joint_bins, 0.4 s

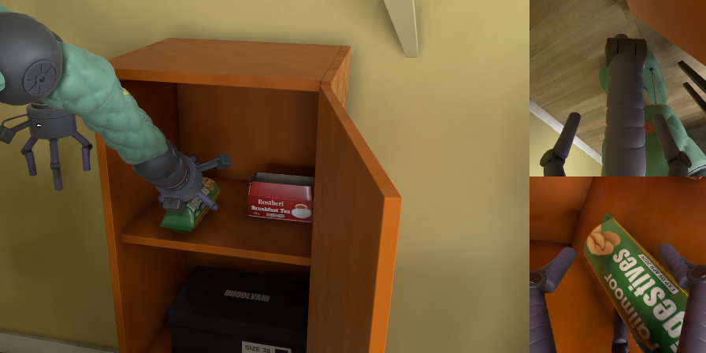R joints 21 -22 91 60 -56 -7 -123, 613 -323 51, 80 1 -60, -28 -87 -40, 93. L joints -34 36 13 87 -20 57 46, 486 -95 112, 0 0 -100, 0 -100 0, 102. Torso joints 22. Camera -387 -696 521, 90 20 -38, 22 -97 1

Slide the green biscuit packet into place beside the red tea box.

128 129 127 129 127 128 129 181 128 128 128 128 128 128 128 255 128
